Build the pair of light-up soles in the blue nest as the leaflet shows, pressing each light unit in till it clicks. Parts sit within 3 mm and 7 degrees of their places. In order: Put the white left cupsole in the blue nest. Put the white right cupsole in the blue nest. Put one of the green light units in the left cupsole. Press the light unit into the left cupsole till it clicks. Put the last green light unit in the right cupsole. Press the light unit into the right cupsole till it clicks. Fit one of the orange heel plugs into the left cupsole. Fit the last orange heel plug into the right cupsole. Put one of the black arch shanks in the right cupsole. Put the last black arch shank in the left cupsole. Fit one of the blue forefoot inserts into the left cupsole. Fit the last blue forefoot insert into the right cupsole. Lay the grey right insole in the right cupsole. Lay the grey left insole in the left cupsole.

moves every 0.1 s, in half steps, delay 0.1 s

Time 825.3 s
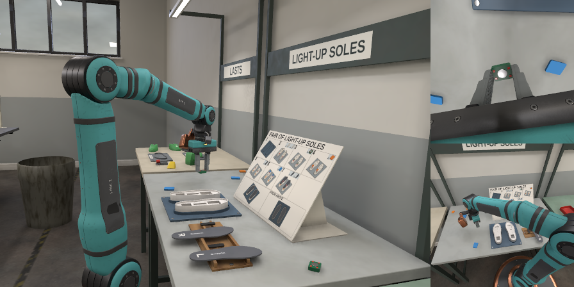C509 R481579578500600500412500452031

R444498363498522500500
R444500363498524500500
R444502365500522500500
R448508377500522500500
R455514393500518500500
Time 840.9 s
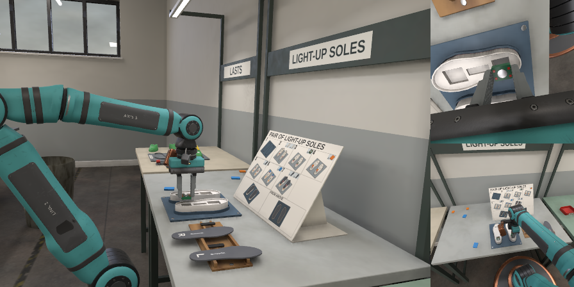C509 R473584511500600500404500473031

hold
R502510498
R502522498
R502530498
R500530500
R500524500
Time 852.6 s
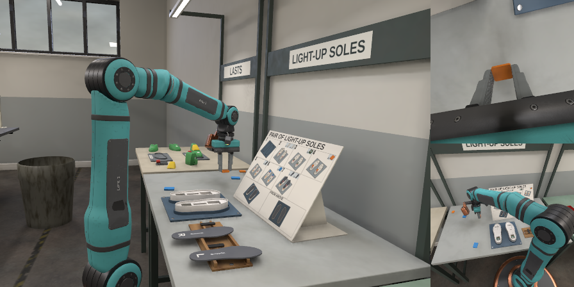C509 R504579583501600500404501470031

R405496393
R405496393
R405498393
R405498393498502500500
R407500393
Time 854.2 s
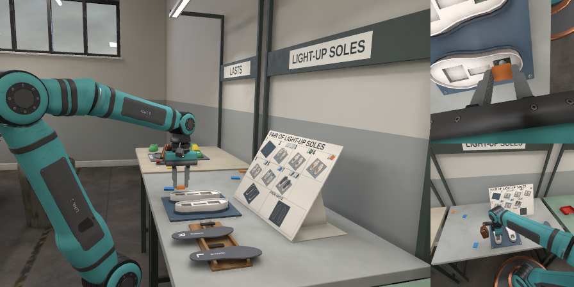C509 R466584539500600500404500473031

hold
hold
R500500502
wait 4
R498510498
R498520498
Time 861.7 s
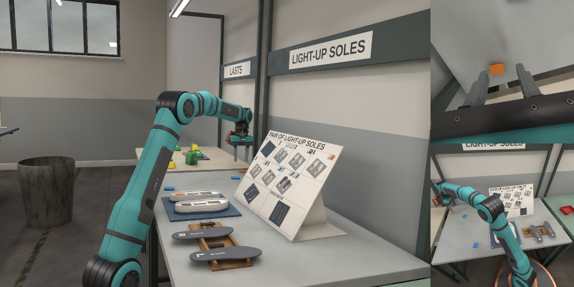C509 R533586666500600500402500482046

R512552520
R504530506
R500512500
hold
hold
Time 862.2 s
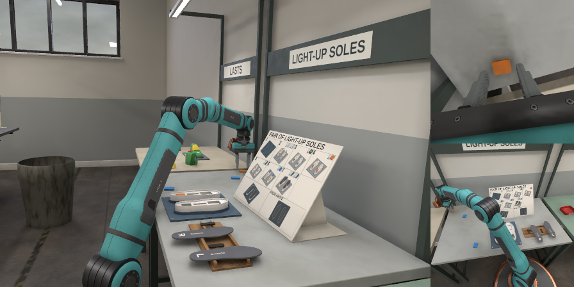C509 R534594669500600500401500483046

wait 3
R500496496
hold
hold
R502506496502504500500
R502516494502508500500
R502520494
R500518496
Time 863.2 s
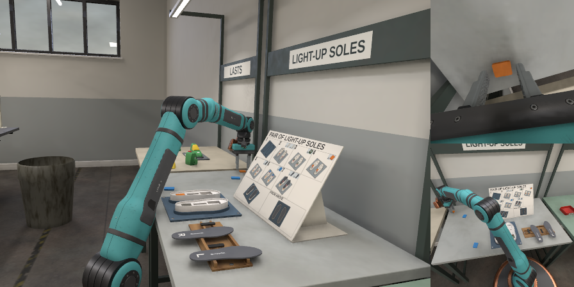C509 R534596668500600500401500486046

hold
hold
hold
R500498498500500500481
hold
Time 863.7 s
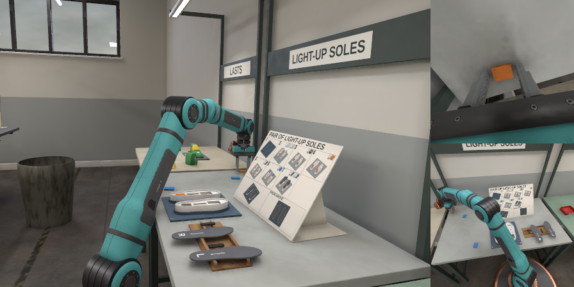C509 R534598668500600500401500486040

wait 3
R500498498500500500495
hold
hold
R500480498
R498458496
R496426490
R492404478
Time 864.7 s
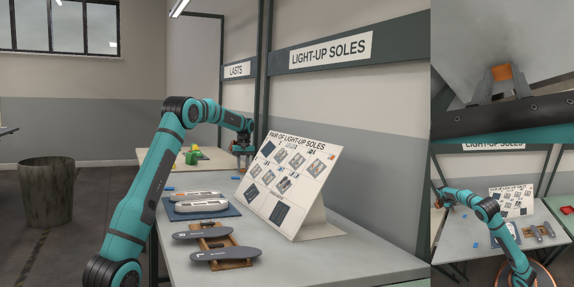C509 R534594668500600500401500486031

R479406446500498500500
R467424412
R454454383500496500500
R448474369
R446490365500496500500
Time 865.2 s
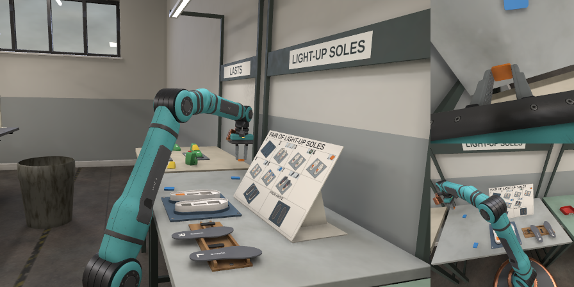C509 R529579654500600500401500485031

R448496363
R448498363500496500500
R448496363
R446496365500496500500
R446496365
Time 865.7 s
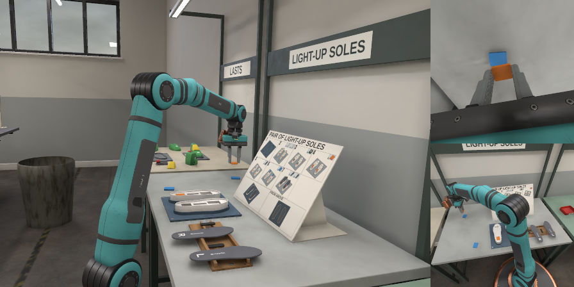C509 R518579626500600501402500482031

R446498365498496500500
R446498363
R446496363498496500500
R448496363
R448496365500496500500
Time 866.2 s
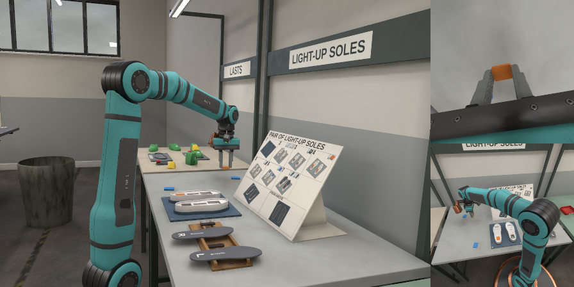C509 R507579598500600500402500480031

R446498365
R446498365500496500500
R446498365
R446498365498496502500
R446498365
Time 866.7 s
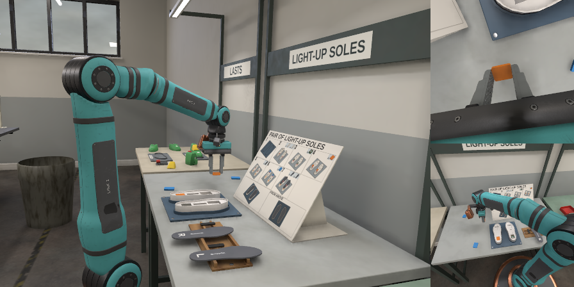C509 R496579569500600501403501478031

R446498365498496500500
R446498365
R446496365500496500500
R446498365
R446498365498496500500
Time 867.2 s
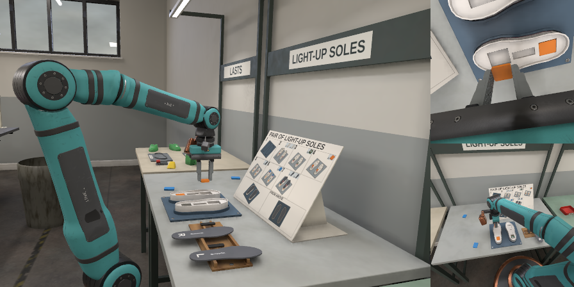C509 R485579541500600501403500475031

R446502367
R450508377498496500500
R457516393
R469522422
R481524450
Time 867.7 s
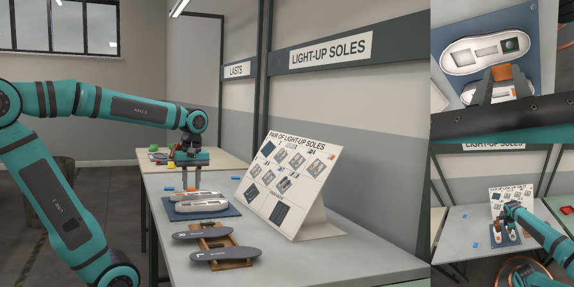C509 R475581515500600501404500473031

R492518476
hold
R500502496
hold
hold
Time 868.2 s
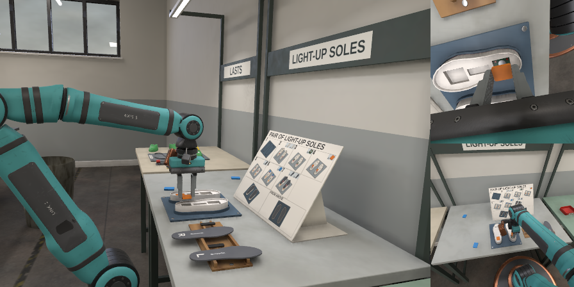C509 R473584511500600500404500473031

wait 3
R500500502
hold
hold
R500500502
hold
hold
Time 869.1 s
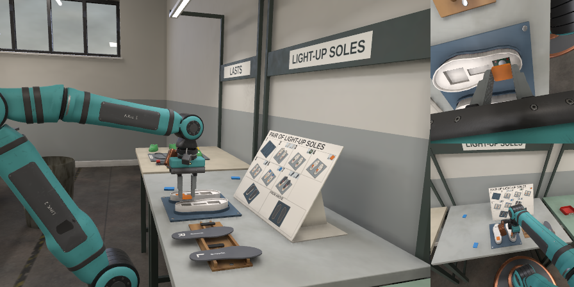C509 R474584511500600500404500473031

hold
R500510498
R500522498
R500530498
R502530498
R502524498
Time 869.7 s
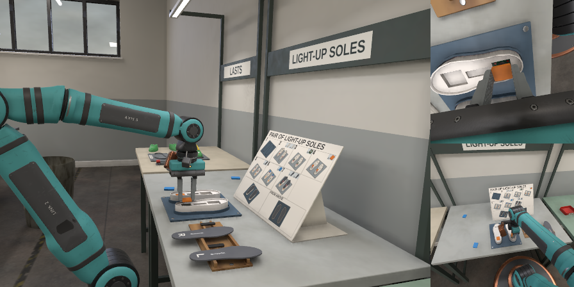C509 R474587511500600500404500473031

R500518498
R500510500
hold
hold
R500500500500500498510
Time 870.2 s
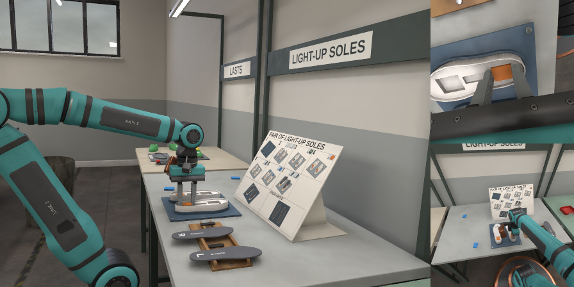C509 R474590511500600500404500473031

R500500500500500498506
hold
hold
hold
R500490500
R500484500
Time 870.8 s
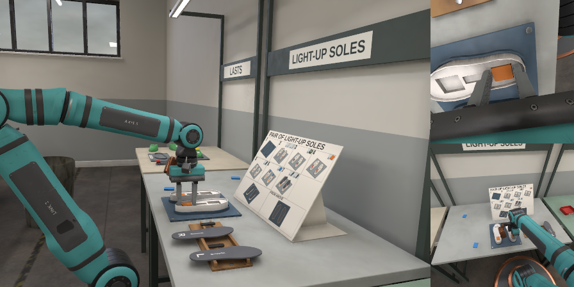C509 R474590511500600500404500473037

R500484500
hold
hold
hold
R500498500500500500463
hold
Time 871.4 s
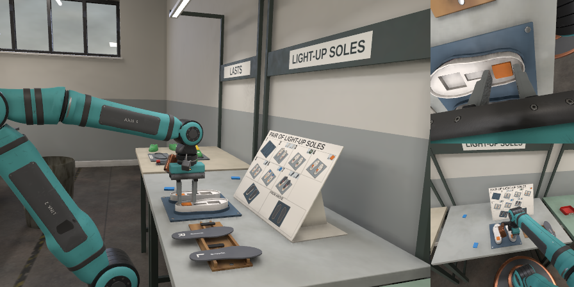C509 R474589511500600500404501473037

hold
hold
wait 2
R500502498
R500508498
R500514500
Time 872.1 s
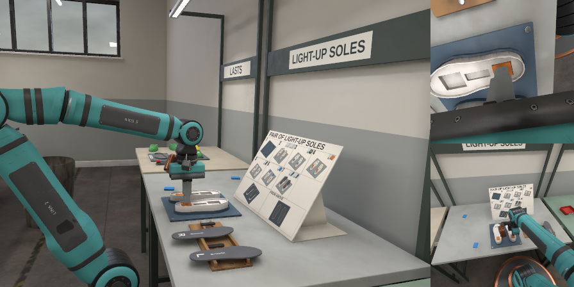C509 R474589511500600500404501473000

R500518500
R500520500
R500522500
R500522500
R500524500
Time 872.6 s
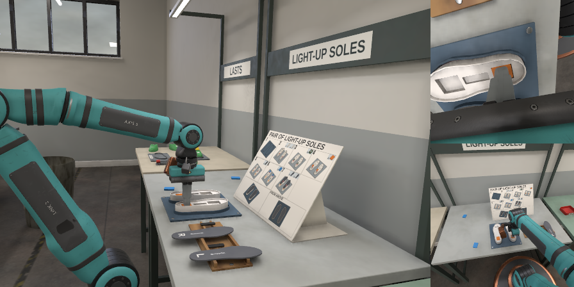C509 R474591511501600500404501473000

R500526500
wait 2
R500512500
R500496500
R500480500
R500462496
R508442480500508500500
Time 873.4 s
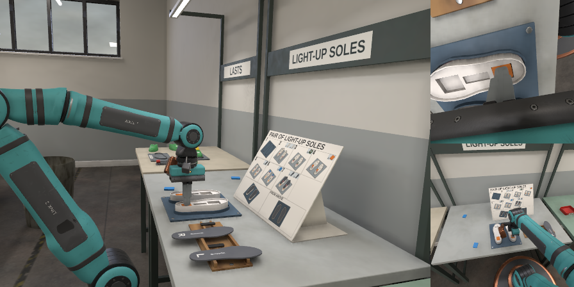C509 R474589511500600500404500473000

R515436458500520500500
R527446434500538500500
R533464416500554500524
R537482406500566500500
R539492399498572500500
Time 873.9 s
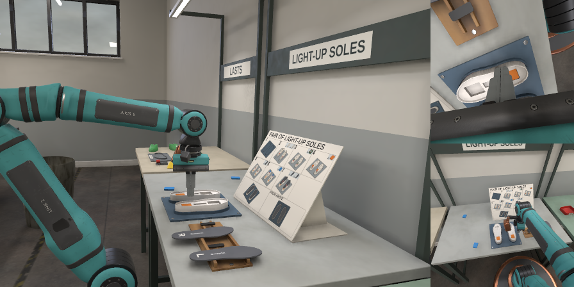C509 R479579498500600501400500499021

R541498397498574500500
R541500395498574500500
R541500393498574500500
R541500391498576500500
R543502391498576500500
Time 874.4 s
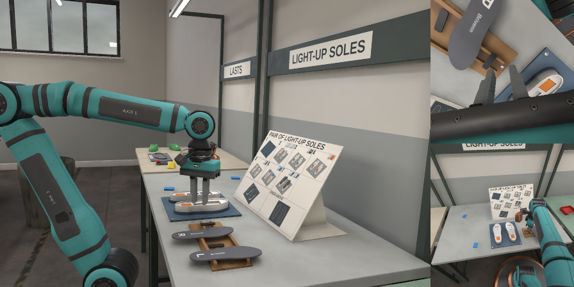C509 R487579477500600501414500550024

R543504391498576500500
R541514393498576500500
R539524397496576502500
R535542410496574500500
R527558426498568500500
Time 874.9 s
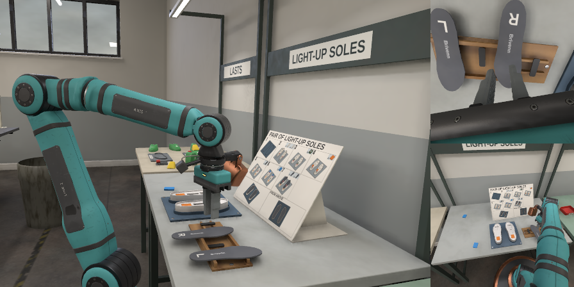C509 R496582456500600501452499588024

R517562450498552500500
R510554470498530500500
R504536488
hold
hold
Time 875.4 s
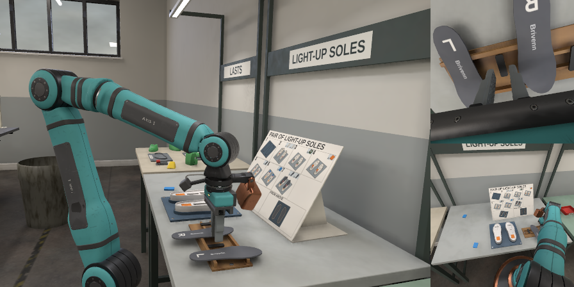C509 R499592449500600500474500597024

R498500498
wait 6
R496508498500498500500
R494518498500496500500
R494524498500494500500
R496522498
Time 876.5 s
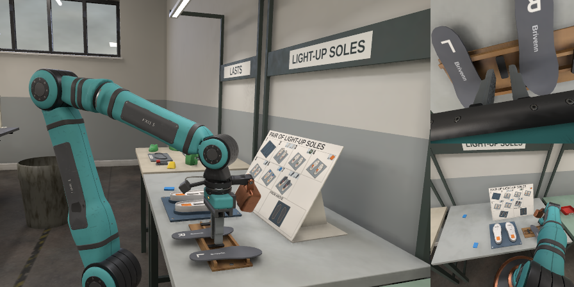C509 R498594449500600500472500596024

hold
hold
hold
R500498500502500500486
hold
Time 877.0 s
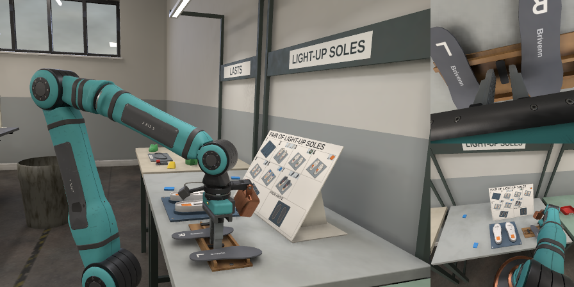C509 R498597449500600500471500596022

hold
R498500498500500500496
R498500498500500500496
R498498498500500500504
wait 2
R498482500
R498464500
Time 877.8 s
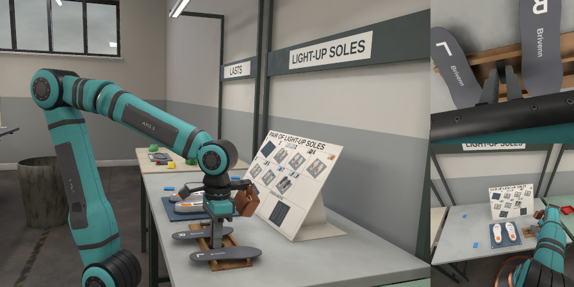C509 R498597449500600500471500596013

R498436506
R496418516
R489416548
R483430582500502500500
R477454612
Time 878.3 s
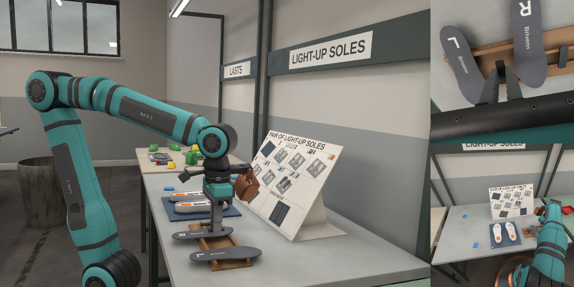C509 R497583453500600500471500596013

R474476624
R472492626
R474498624
R476500620
R476500618
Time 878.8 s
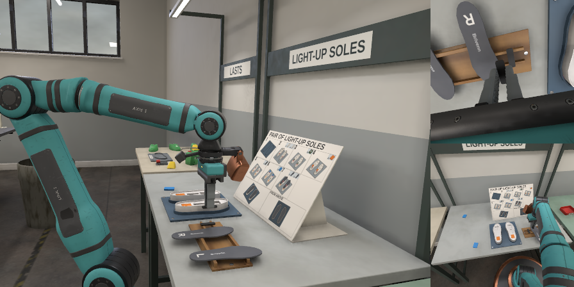C509 R492579479500600499472501596013

R476502618
R476504618
R478508616502502500500
R479514608
R481520592
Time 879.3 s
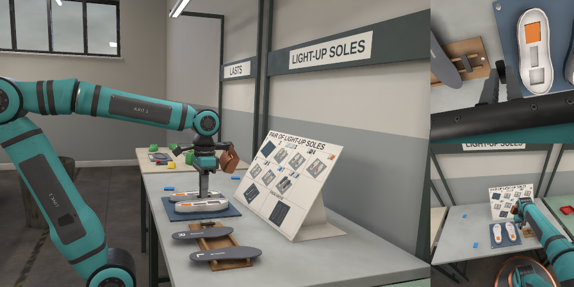C509 R487579503500600499472501596013

R487526566
R491524540
R496518518
hold
hold
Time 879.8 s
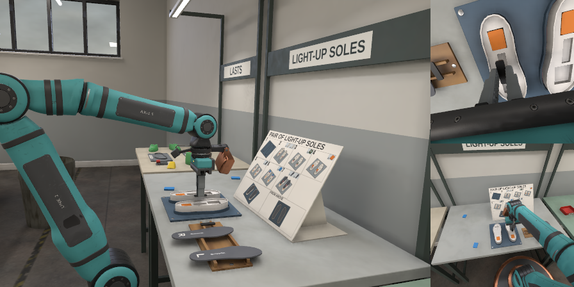C509 R485584514500600500473500596013

hold
hold
R500510500
R498522500
R498530500
R498530500
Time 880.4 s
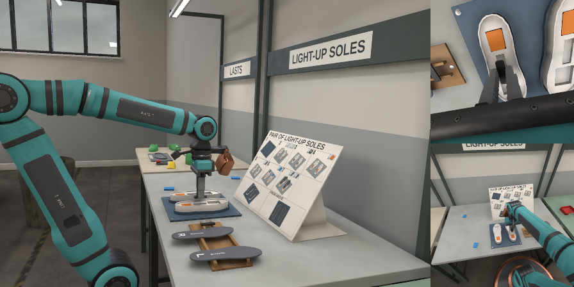C509 R485586514500600500473500596013

R500524500
R500518500
hold
hold
hold
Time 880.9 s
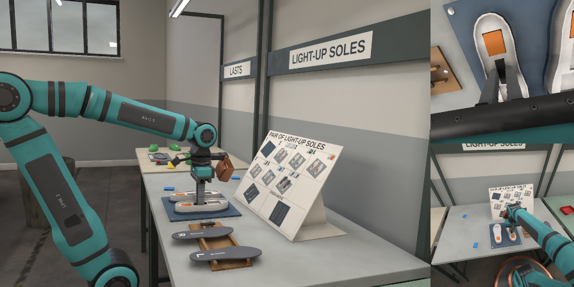C509 R485591514500600500473500596013

hold
R500498498500500500510
R500498498500500500506
hold
hold
hold
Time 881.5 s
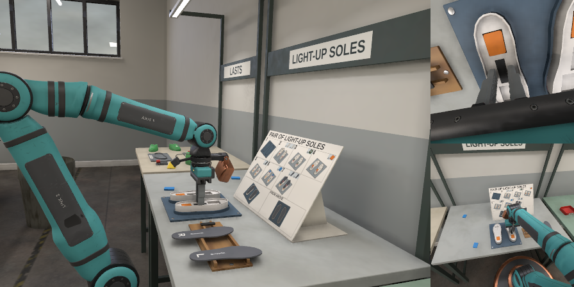C509 R485591514500600500473500596019

hold
R498482500
R500464496
R504442476
R509436448
R515446418
R519466396500500500506
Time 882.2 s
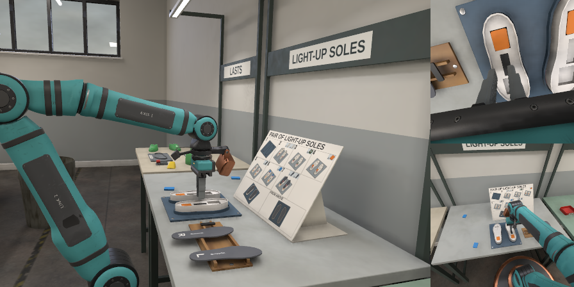C509 R486582510500600500473500596019

R522488384
R522504380
R521520386
R519538398
R515550420
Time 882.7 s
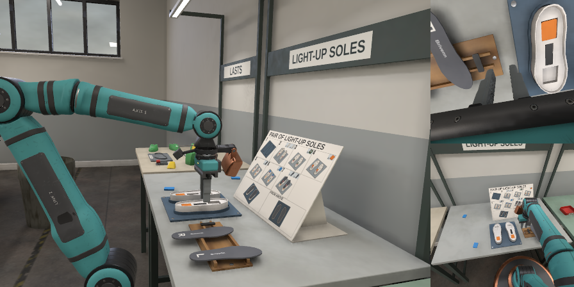C509 R490581487500600501473499596025

R509552448
R504542474
hold
hold
hold
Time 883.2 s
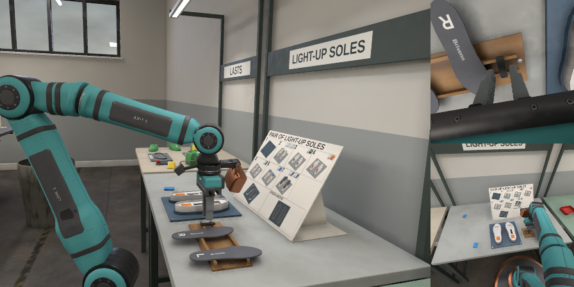C509 R492589478500600500473500596025

R500500498
hold
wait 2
R498510500
R500520500
R500524500
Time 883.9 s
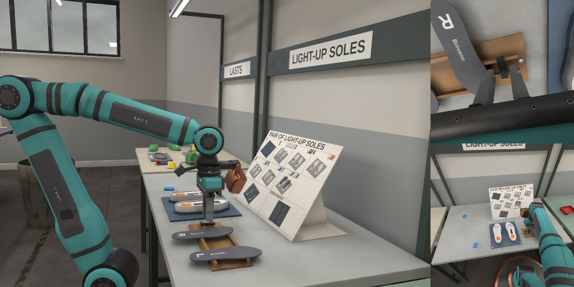C509 R492590478500600500473500596025

R500520500
hold
hold
hold
R500500498500500500485
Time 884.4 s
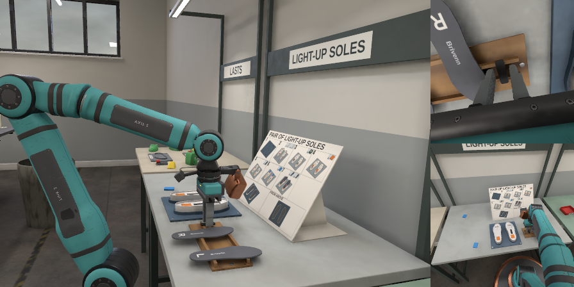C509 R492594478500600500473500596025

hold
hold
R498500498500500500496
R498500498500500500496
R498500500500500500504
R500500500
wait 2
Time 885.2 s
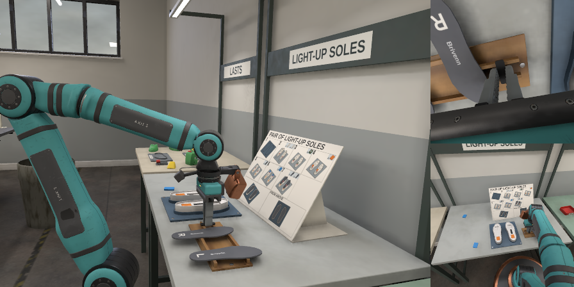C509 R492594478500600500473500596013

R500484498
R500466500
R496442510
R492428528
R485430558
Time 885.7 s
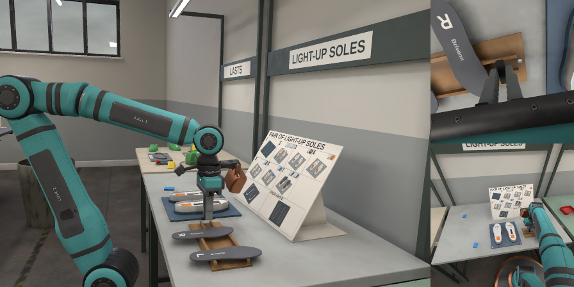C509 R492586480500600500473500596013

R479444588
R473466608
R474484616
R472494616
R474500616
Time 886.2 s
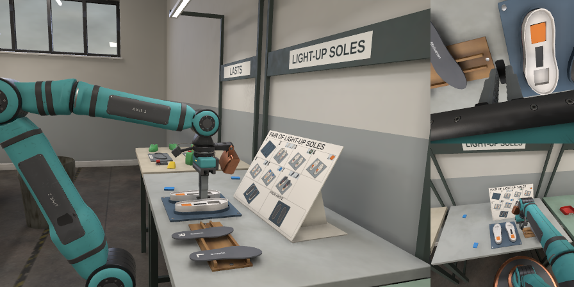C509 R487579501501600499472501596013

R472500616
R472500620
R472502622
R472504624
R472510618
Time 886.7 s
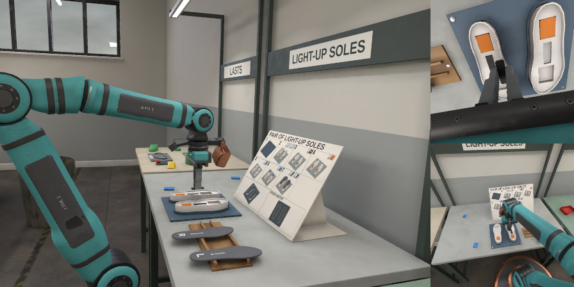C509 R481579525501600499472501596013

R473514606
R479522584
R487526556
R492524532
hold
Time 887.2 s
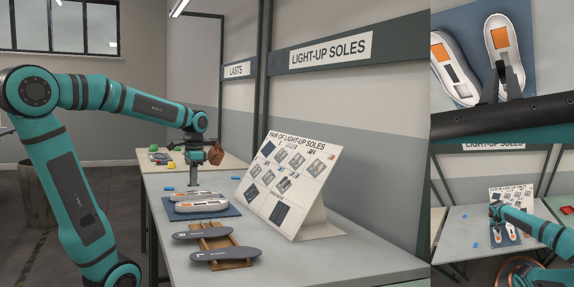C509 R477583542500600499472501596013

hold
hold
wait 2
R498510498
R498520498
R498530500
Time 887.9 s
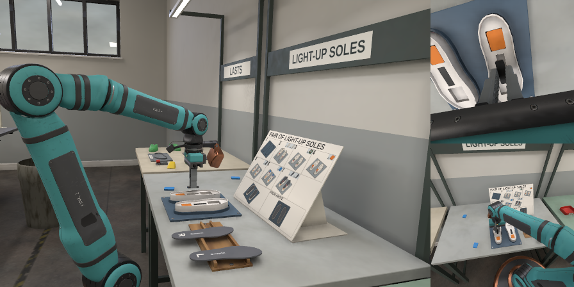C509 R477585542500600500473500596013

R500528500
R500524500
R500518498
R498510498
hold
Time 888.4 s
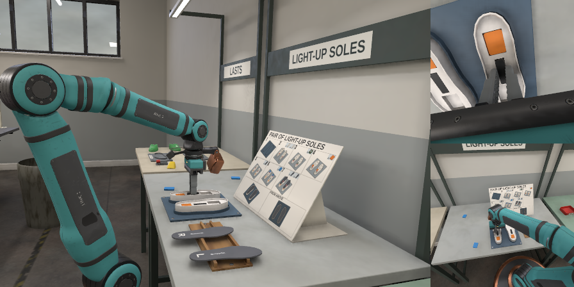C509 R477591542500600500473500596013

hold
hold
R498498500500500500510
R498498500500500500506
hold
hold
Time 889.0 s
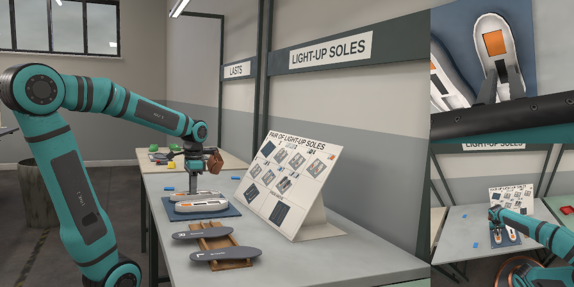C509 R477591543500600500473500596019

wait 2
R500482498
R502464502
R510444518
R521436542500502500500
R537446574500504500500
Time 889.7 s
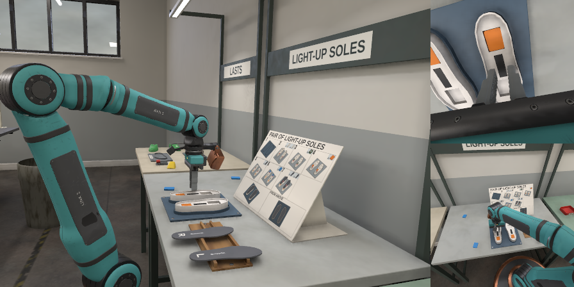C509 R478583545500600500473500596019

R549464597500508500527
R557484613500510500500
R562494621502510500500
R562498621502510500500
R562498621502510500500
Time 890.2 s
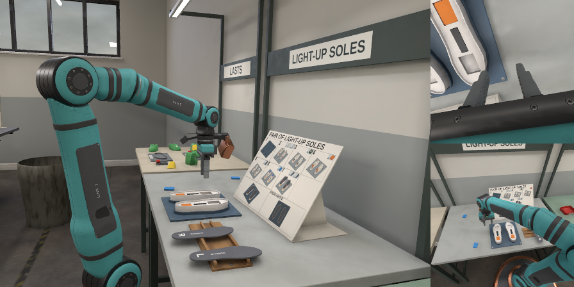C509 R490579568500600500479500598046

R560498619500510500500
R562498621500510500500
R562498621500510500500
R562498621502510500500
R562498619502508500500
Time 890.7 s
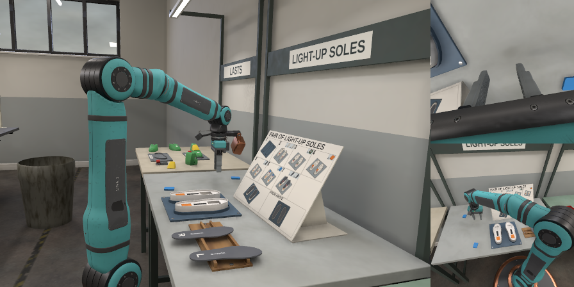C509 R503579594500600499486501599046

R562498619502508500500
R562500619502510500500
R562504619500510498500
R560518615500510498500
R557532609500510498500
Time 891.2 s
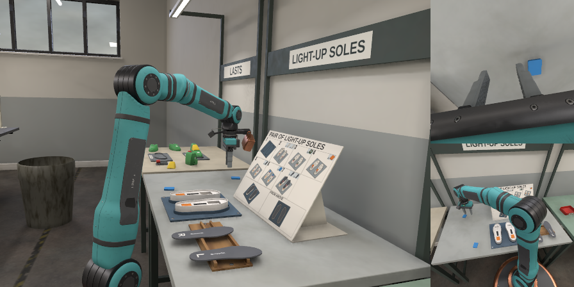C509 R516580619500600499493501600046

R547552589502508500500
R535562566502508500500
R518560536
R508548516
R502528504
